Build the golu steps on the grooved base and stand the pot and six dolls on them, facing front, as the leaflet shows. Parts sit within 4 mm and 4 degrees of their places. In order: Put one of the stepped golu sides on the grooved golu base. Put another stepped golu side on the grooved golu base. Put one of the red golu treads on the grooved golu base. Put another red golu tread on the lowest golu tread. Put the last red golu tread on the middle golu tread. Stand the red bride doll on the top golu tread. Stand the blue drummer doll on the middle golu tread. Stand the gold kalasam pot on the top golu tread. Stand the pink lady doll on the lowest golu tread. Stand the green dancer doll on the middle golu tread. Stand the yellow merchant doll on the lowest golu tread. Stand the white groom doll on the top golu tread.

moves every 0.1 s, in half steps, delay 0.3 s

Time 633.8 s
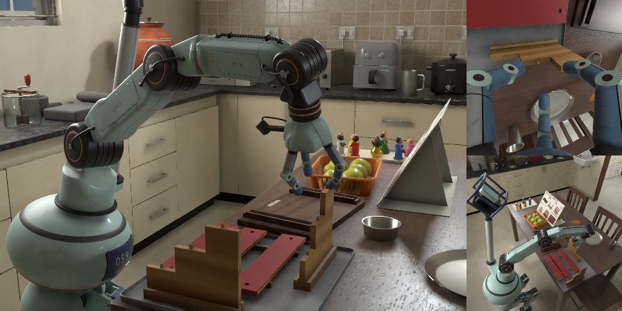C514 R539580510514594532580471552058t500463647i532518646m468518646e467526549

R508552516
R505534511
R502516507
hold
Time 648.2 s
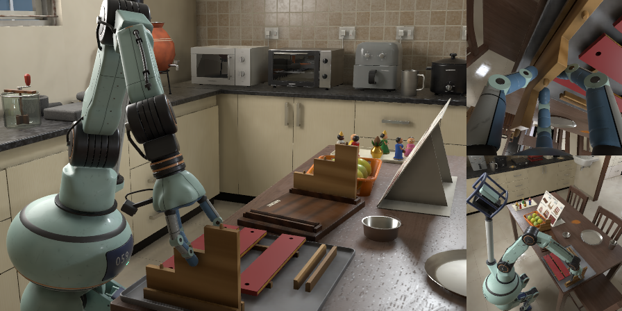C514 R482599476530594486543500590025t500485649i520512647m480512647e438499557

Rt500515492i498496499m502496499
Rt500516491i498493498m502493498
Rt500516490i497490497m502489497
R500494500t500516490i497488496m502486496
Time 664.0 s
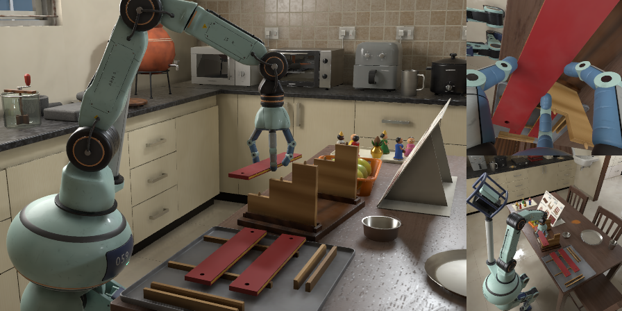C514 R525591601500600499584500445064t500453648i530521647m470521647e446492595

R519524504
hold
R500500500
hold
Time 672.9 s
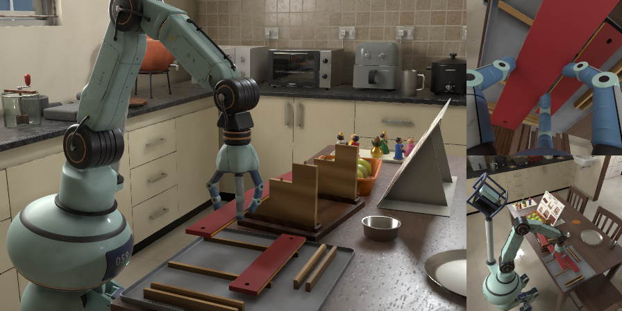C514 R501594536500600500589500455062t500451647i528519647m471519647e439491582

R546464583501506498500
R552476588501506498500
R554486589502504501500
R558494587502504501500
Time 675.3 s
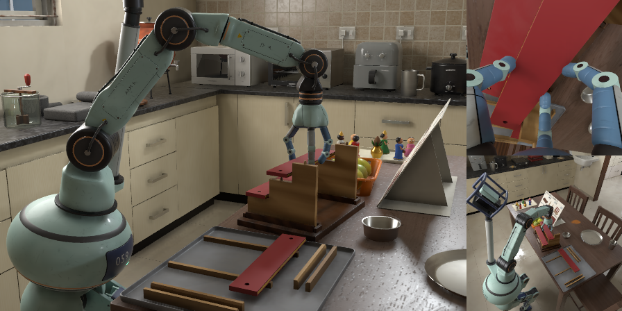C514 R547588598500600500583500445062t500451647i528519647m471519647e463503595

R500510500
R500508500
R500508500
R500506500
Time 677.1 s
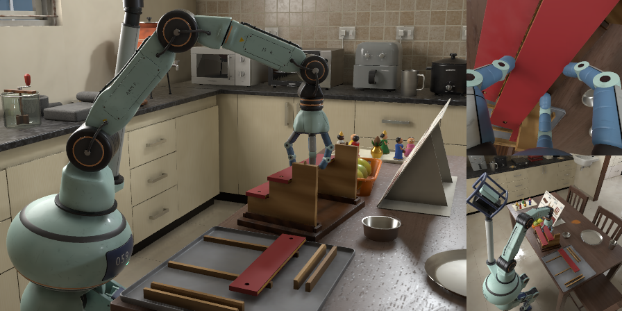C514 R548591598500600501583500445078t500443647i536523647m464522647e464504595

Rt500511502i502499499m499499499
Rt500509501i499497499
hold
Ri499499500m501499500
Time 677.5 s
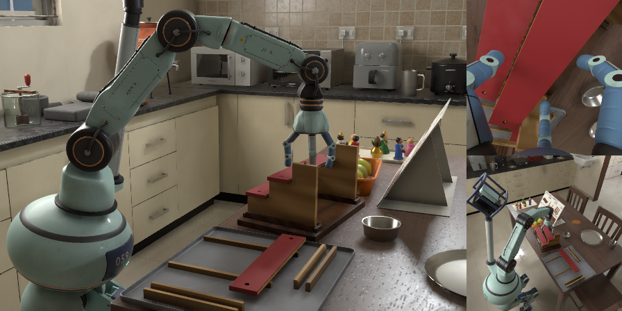C514 R548591598500600500583500445098t500439647i547528647m453528647e464504595

hold
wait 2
R495474494
R490448483t500505500i494497500m506497500
R482438460t500503500i500501500m499500500
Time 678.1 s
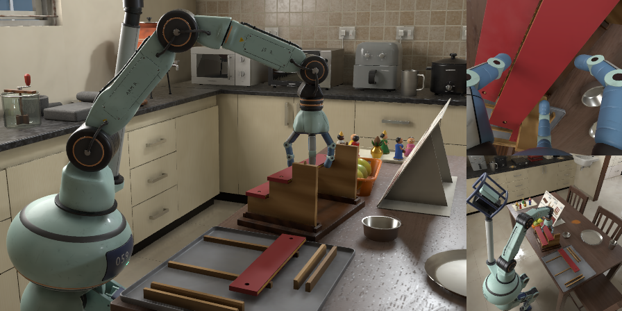C514 R548591598500600500583500445092t500444647i546526647m454526647e464504595

R479438437500498500500t500505500i494497500m506497500
R477444423499496502500t500501500i503501500m497502500
R475452419499496502500t500499500
R472466413499496502500t500499500m496502500
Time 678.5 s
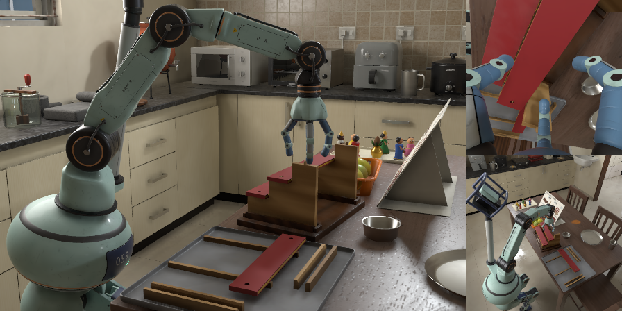C514 R544579589501600501584500445086t500447647i543525647m457525647e459499592

R471482407499496502500t500499500
R471500404500496500500
R471514404500496500500
R473524408499496502500
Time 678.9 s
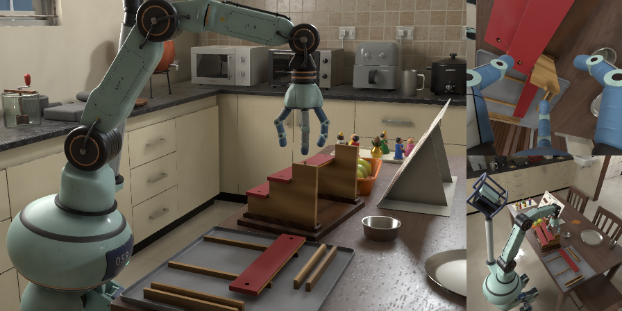C514 R538571570500600501585500448089t500447647i545526647m454526647e454497587

R473532408499494502500
R474540411497494500500
R471544414497496500500
R473548418497496500500
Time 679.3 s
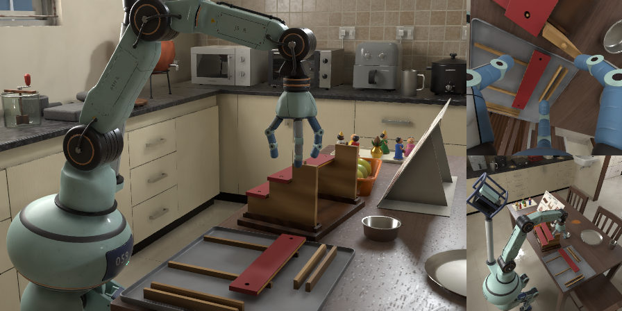C514 R532576550500600501587501451090t500447647i546526647m454526647e453498581

R474552421499496502500
R474558424500496500500
R476564428498496499500
R479570435
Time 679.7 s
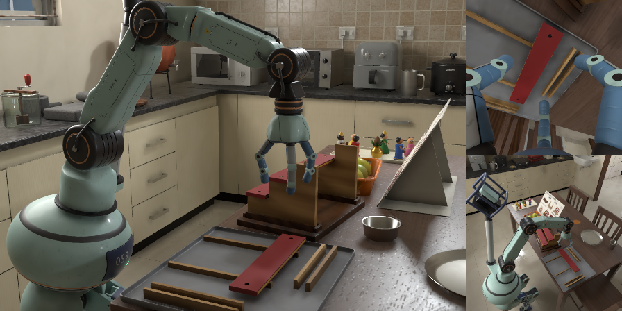C514 R526586531499600501589501455090t500447647i546526647m454526647e455501574

R483570445497498500500
R488564462
R494554478500498500500
R499532492
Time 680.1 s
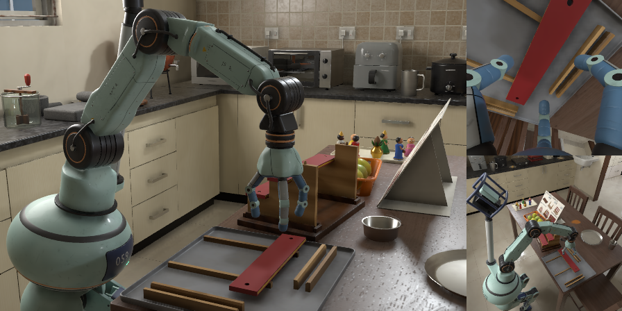C514 R521601517500600501590501457090t500447647i546526647m454526647e458506566

R501510498
hold
R499500502
hold
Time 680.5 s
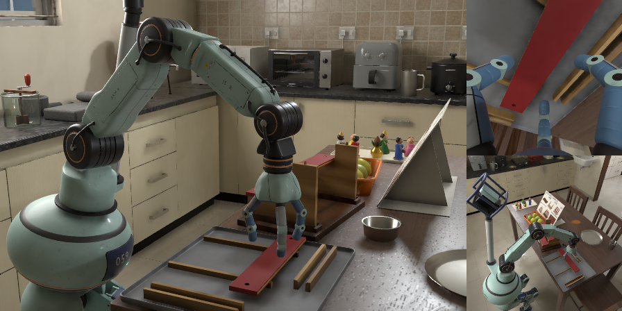C514 R520609514499600501591501457090t500447647i546526647m454526647e460509563

R500504500
R501524498
R502544497
R502548497
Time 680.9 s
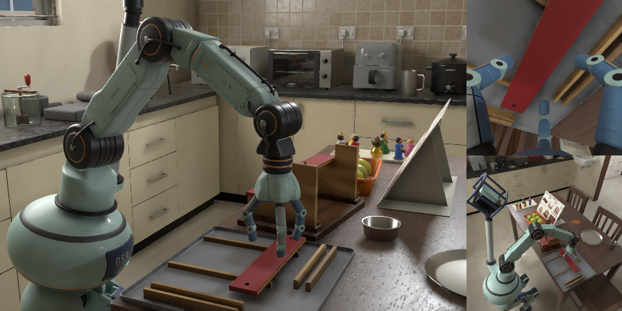C514 R520609514500600501590501457090t500447647i546526647m454526647e460509564

R501538498
R499522502
hold
R500500500
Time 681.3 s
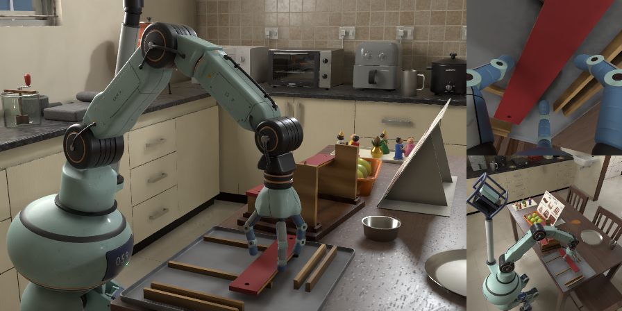C514 R520619514499600501590501457090t500447647i546526647m454526647e463513561

hold
Rt500508500i492496500m508495500
Ri487493500m513492500
Ri487493500m513493500
Rt500505499i488493499m513492499
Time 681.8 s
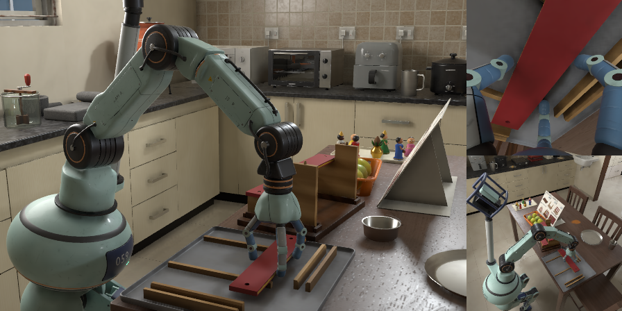C514 R520620514500600501590501457086t500449647i544525647m456526647e463513561

Rt500509499i488491498m513491498
Rt500512498i488489497m513489496
Rt500516498i489487497m512487496
Rt500520497i490485496m510485495
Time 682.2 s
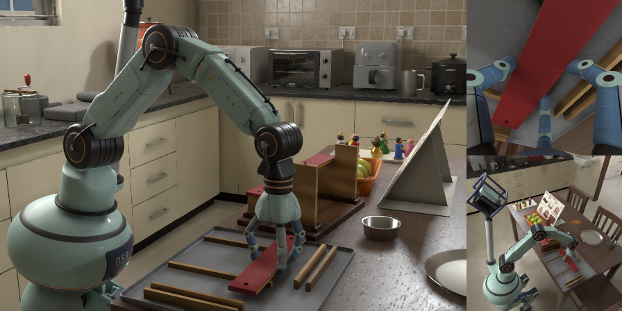C514 R520620514500600501590501457067t500451647i531521647m469520647e463513561

Rt500524496i492484496m507484496
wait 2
R500470503
R501438506
R505414511
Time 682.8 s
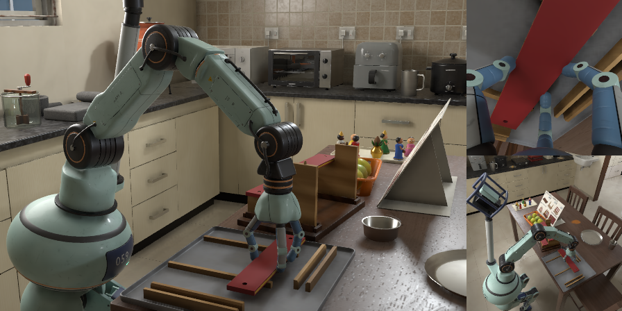C514 R520620514500600501590501457062t500451647i528519647m473518646e463513561

R507404515500502500500
R508398516
R507398518500504500500
R513402527
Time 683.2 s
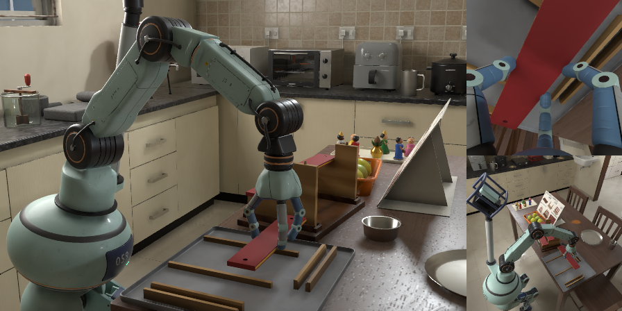C514 R521602516500600500590500457061t500450647i528519647m473518646e458507566

R519406539500504500500
R527416552
R535426563502504501500
R541438572502504501500
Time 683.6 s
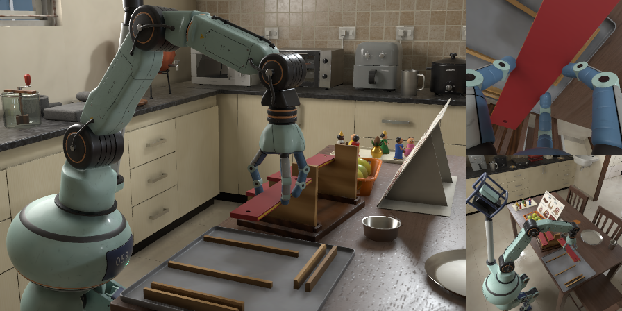C514 R524581522500600500589500454061t500450647i528519647m473518646e454501571

R544448579500504500500
R544456585500504500500
R546464586503506500500
R548476590
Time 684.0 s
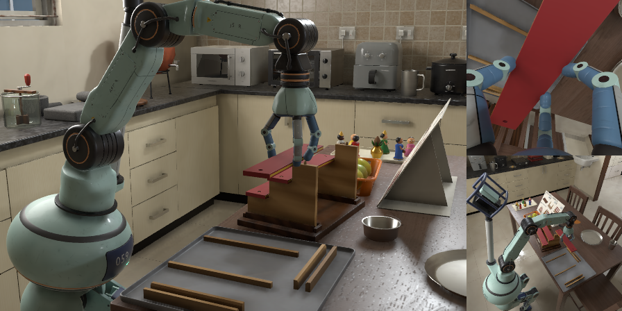C514 R533566537500600500588500452061t500450647i528519647m473518646e455500577

R549488593500504500500
R549500593500504500500
R549508593501504498500
R549516593501504498500
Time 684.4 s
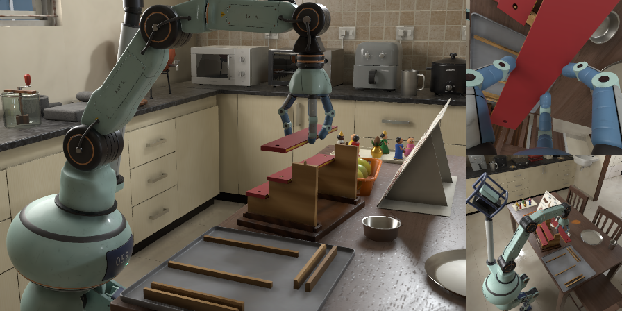C514 R543561557500600500586500449061t500450647i528519647m473518646e460502582

R547522592
R543530584502502501500
R540538574
R529544549501502498500
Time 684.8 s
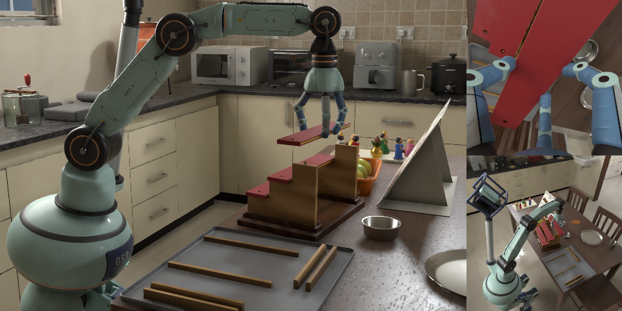C514 R554564577500600500584500446061t500450647i528519647m473518646e468507588

R514544525
R505528511
hold
hold
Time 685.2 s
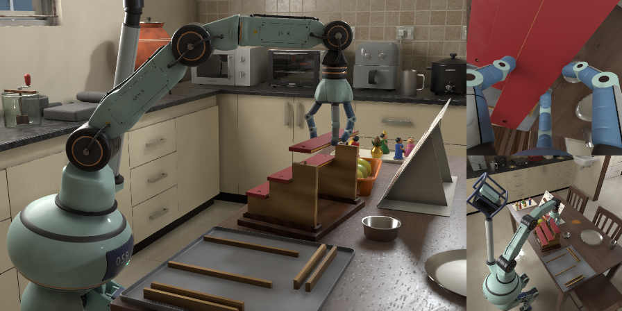C514 R560573589500600500584500445061t500450647i528519647m473518646e474512592

hold
hold
R501500498
R502504497
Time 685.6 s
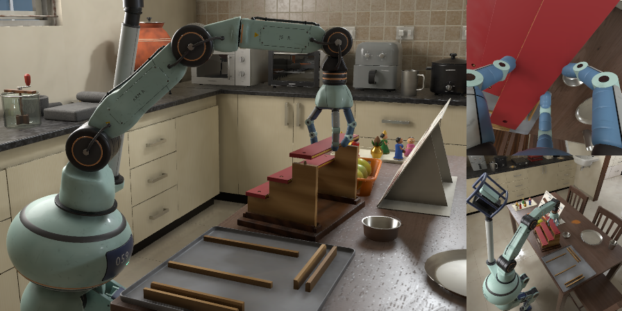C514 R560574589500600500584500445061t500450647i528519647m473518646e473512592

R504508498502500501500
R503510500
R503508500
R500508500
R500510500
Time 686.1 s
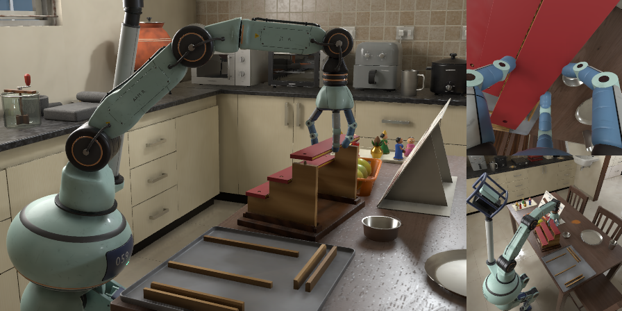C514 R561575589500600501584501445061t500450647i528519647m473518646e474513592

R500510500
R500508500
R500506500
R500504500
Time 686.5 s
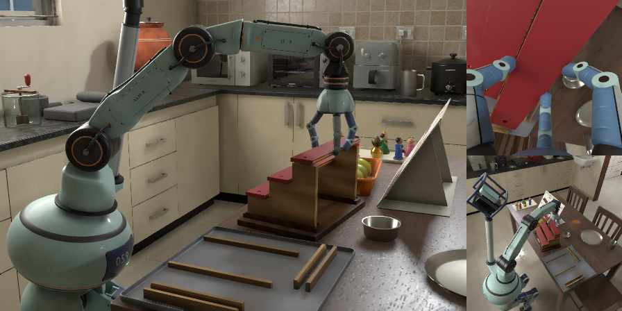C514 R561577589500600501584501445061t500450647i528519647m473518646e475513592

R500504500
R500504500
R500506500
R500500500
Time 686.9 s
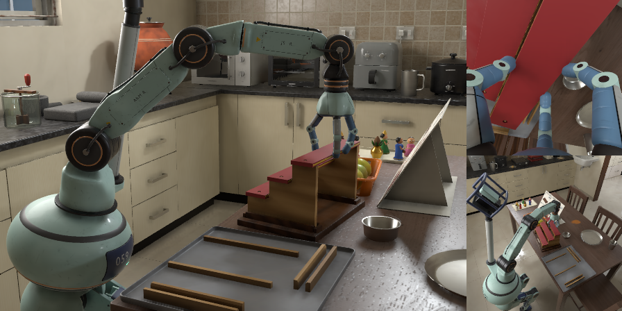C514 R561579589500600501584501445061t500450647i528519647m473518646e475513592

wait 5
Rt500486500i512507501m488507501
Rt500478498i514508501m487508501
Rt500476496i515508501m485508501
Rt500493498i512507499m488507499
Rt500508501i505502499m494502499
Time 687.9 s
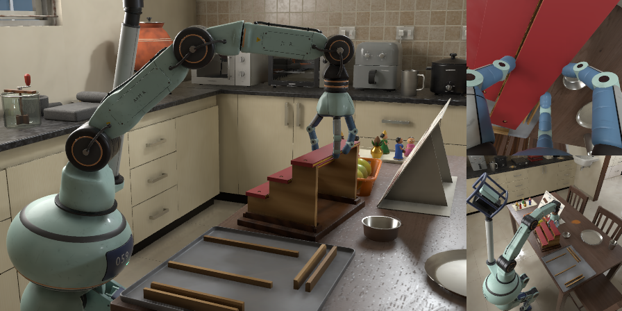C514 R561579589500600501584501445071t500445647i532521647m469520647e475514592

Rt500512502i501499499m498499499
Rt500509502
Ri499498500
Rt500502500
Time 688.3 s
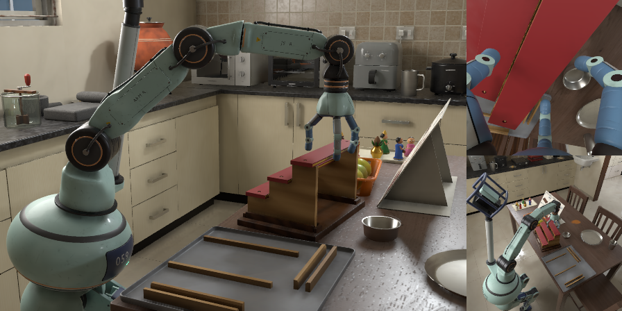C514 R561579589500600501584501445097t500435646i545528647m455527647e475513592

hold
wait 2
R500474500
R499450502
R499442502
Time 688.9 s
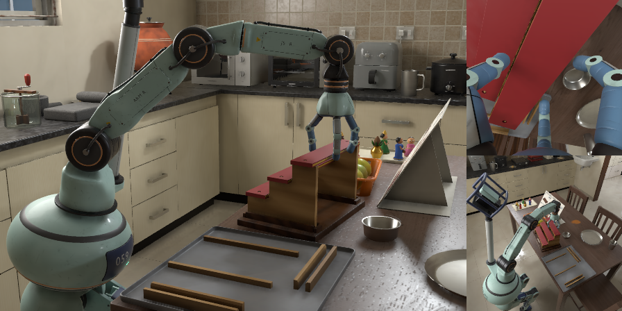C514 R561579589500600501584501445091t500442646i544525647m456526646e475513592

R500450500
R500472500
R500490500
hold
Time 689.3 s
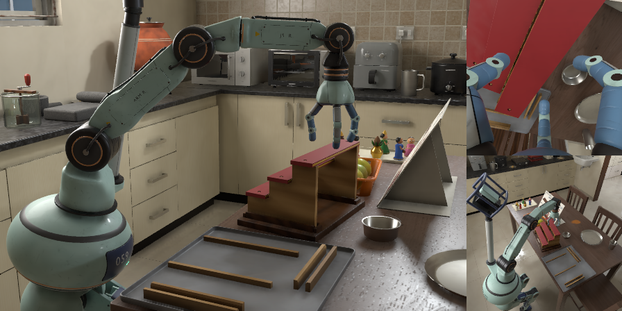C514 R561568589500600501584501445091t500442646i544525647m456526646e475514592

hold
hold
B500501500
B501503500
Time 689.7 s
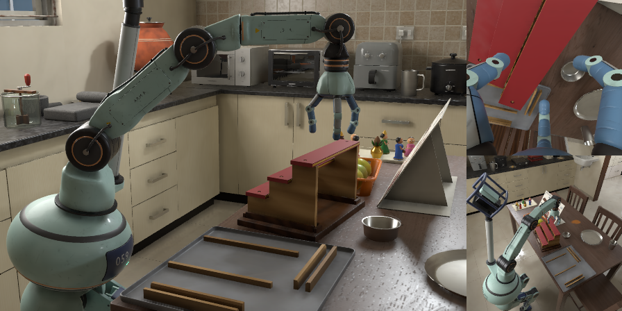C514 R561566589500600501584501445091t500442646i544525647m456526646e475514592

B501506500
B501508500
B502511499
B503513499
B503515499
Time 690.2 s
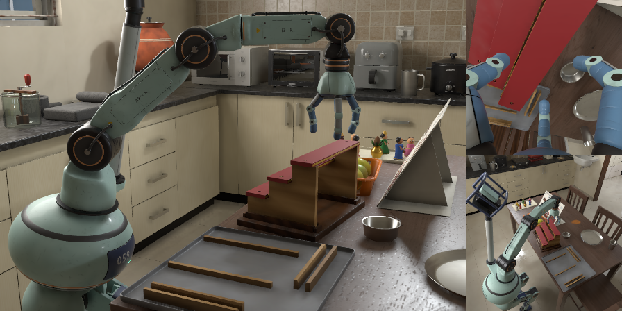C514 R562566591500600501584501445091t500442646i544525647m456526646e476514594

B503517499
B503519499
B504521499
B504523499
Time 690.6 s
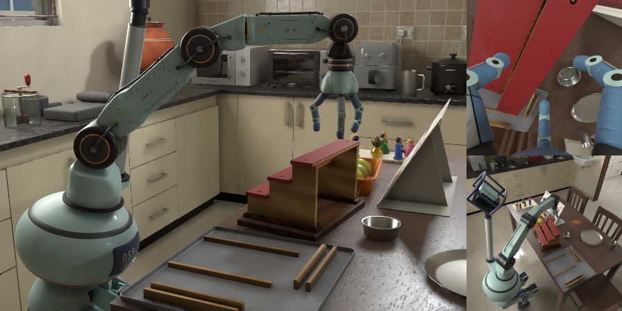C514 R565566596500600501583501445091t500442646i544525647m456526646e479514600

B504525499
B505527499
B505528499
B506530499
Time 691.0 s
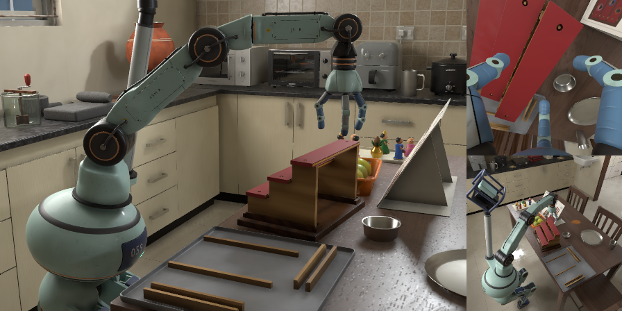C514 R570566604500600501583501445091t500442646i544525647m456526646e484514609

B506531499
B506533499
B506534498
B506536498
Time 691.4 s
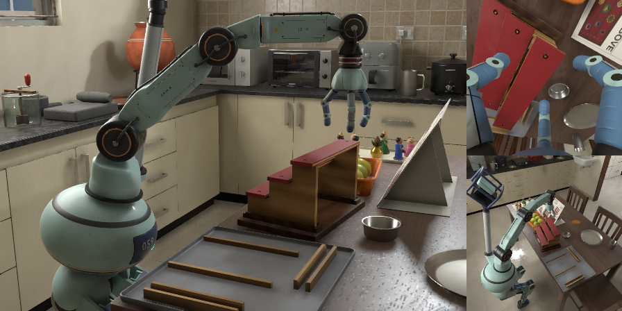C514 R576566616500600501583501444091t500442646i544525647m456526646e490514620

B506536498
B507537499
B507538499
B507539498
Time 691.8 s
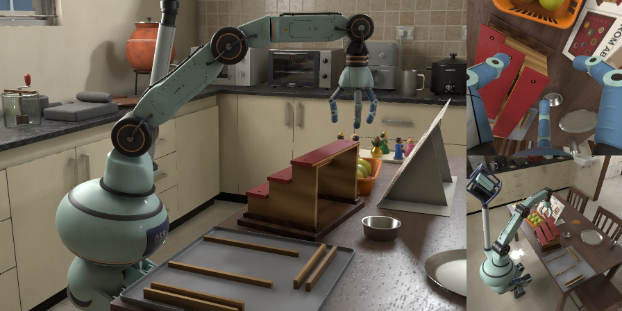C514 R583566629500600501583501444091t500442646i544525647m456526646e497514634

B507539498
B507539498
B507539498
B508540498
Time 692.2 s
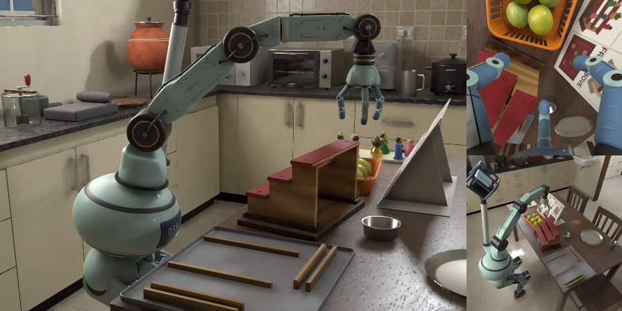C514 R591566644500600501582501443091t500442646i544525647m456526646e506514649

B508540498
B507540498
B507539499
B507539499
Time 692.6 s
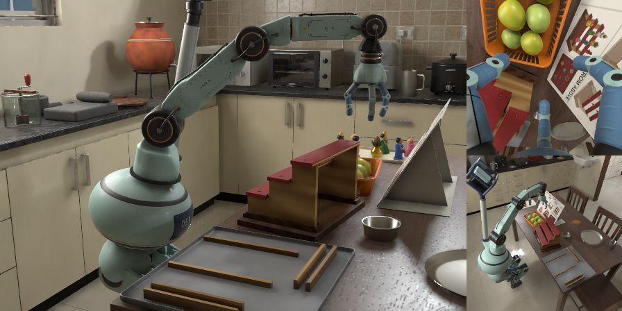C514 R600566658500600501582501443091t500442646i544525647m456526646e514514664

B507539498
B507538498
B507537498
B506536499
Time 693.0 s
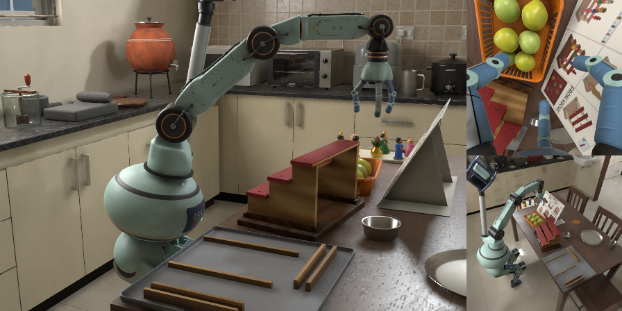C514 R608566673500600501582501443091t500442646i544525647m456526646e522514679

B506535499
B506534498
B506532498
B506531499
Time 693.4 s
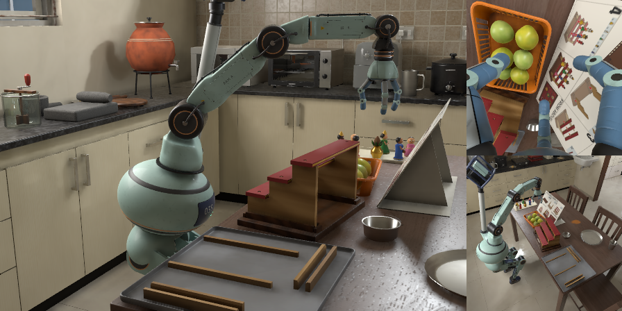C514 R616566687500600501582501442091t500442646i544525647m456526646e530514693

B505528499
B505527499
B505526499
B504524499
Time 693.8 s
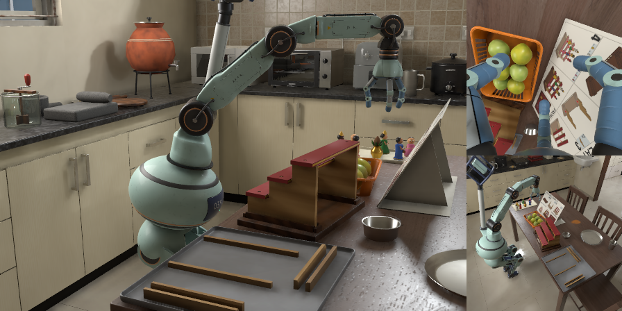C514 R623566698500600501581501442091t500442646i544525647m456526646e537514705

B504522499
B503520499
B503518499
B503515499
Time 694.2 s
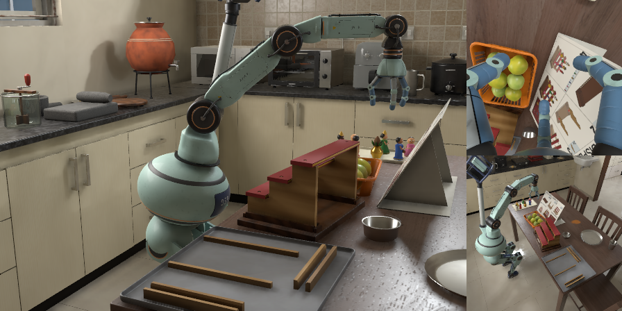C514 R628566707500600501581501442091t500442646i544525647m456526646e542514714

B503513499
B502511500
B501509500
B501507500
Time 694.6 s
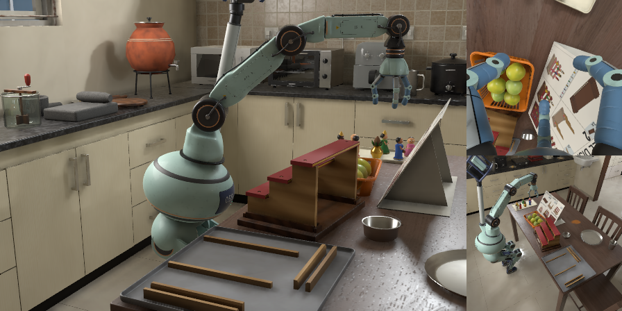C514 R632566713500600501581501441091t500442646i544525647m456526646e546514720

B501504500
hold
hold
hold
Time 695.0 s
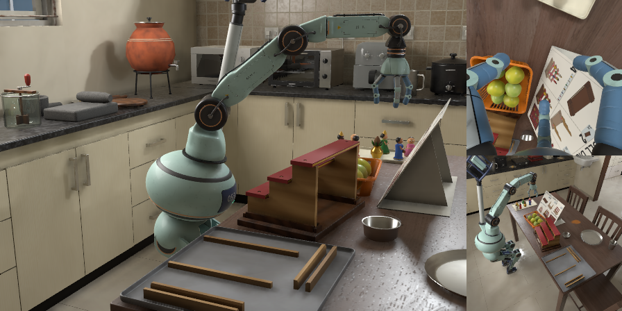C514 R633566716500600501581501441091t500442646i544525647m456526646e548514723

hold
R492514524497504500500t500505500i497498499m503498500
R484526548493508500500t500514500i490494499m511494500
R479534566488512499500i490494500m511494500
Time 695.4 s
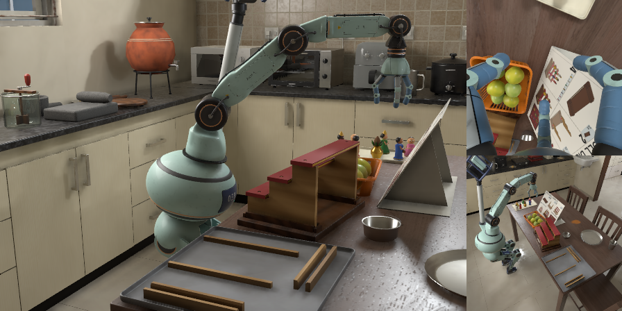C514 R633566715500600501581501441091t500442646i544525647m456526646e547514723

R474540575485518497500t500512500i490494500m510494500
R472544581482522497500t500512500i496498500m504497500
R471544583481522496500t500510500i496498500m504498500
R472548586479524495500t500505500i497498500m503498500
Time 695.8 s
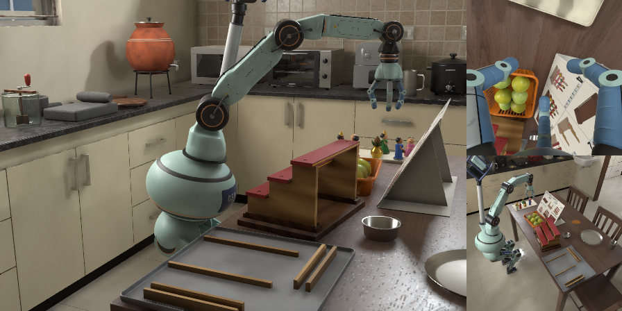C514 R629574728500600492575495434065t500456647i534520646m466520646e542508729

R471546583480526493500t500503499i495497499m505497499
R472546581480524493500t500509497i487492496m513492496
R471546583482522491500t500504499i496498499m503498499
R472546581483520493500t500498501i503502501m497502501
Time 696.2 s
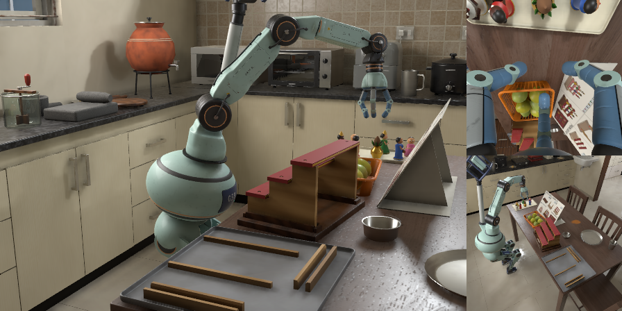C514 R623584746501597477561481423052t500466646i530517646m471517646e540506739

R473544577486518492500
R480538565489514495500
R482528551492510497500i502501501m498501501
R490514527
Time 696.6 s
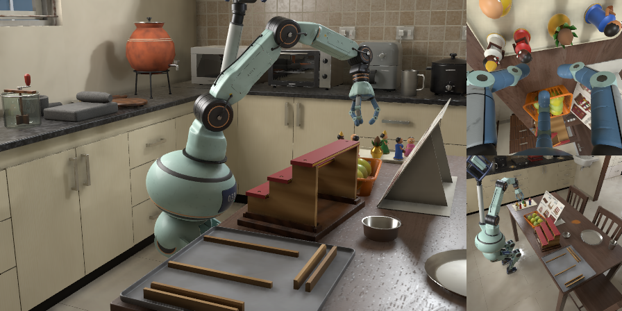C514 R617594763502593464548467419048t500467646i527516646m473516646e541509749

R497504508
hold
hold
R498492499500486503500
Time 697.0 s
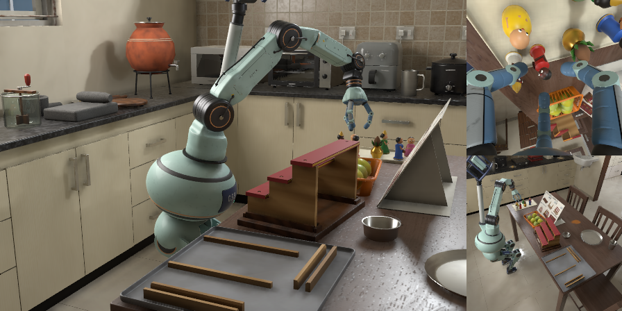C514 R614597770502592460543463418052t500466646i529517647m471517647e542511754

R496484495500470507500
R495480494499458512500
R495482494499450514500
R492486491499444514500
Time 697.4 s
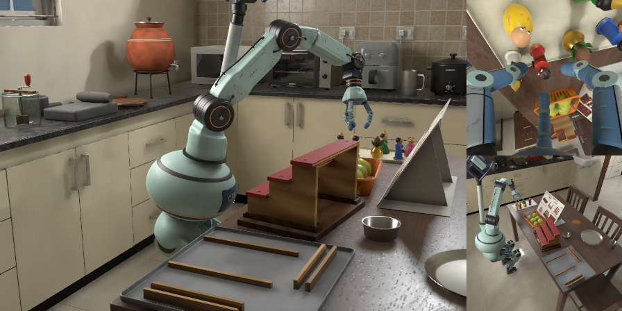C514 R614596770504592461553464423052t500466646i529517647m471517647e541510753

R489492487497444515500
R488498486495440516500
R489506487495442516500
R491512488495444514500
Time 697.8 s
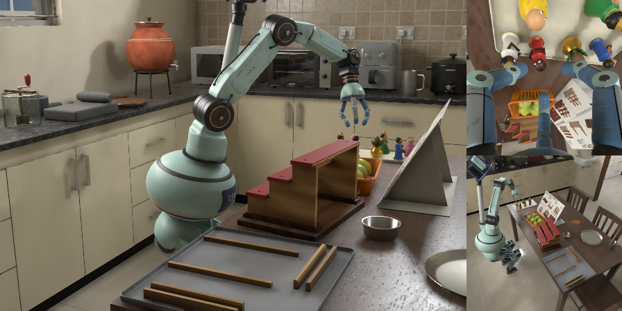C514 R612593768510592462583471452052t500466646i529517647m471517647e536505750

R493516492493448512500
R494518495495456511500
R495518496496464509500
R498510496498480503500
